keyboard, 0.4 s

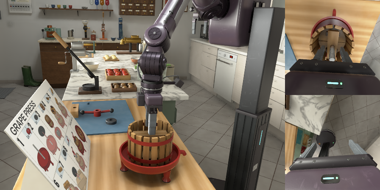R 384 105 1717, 0 100 0, 76 0 65, 110. L 35 345 734, 0 100 0, 14 0 -99, 52. Base. Camera 500, 1 31 95, 100 -3 0

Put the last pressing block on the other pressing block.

L> d1 r60 w1
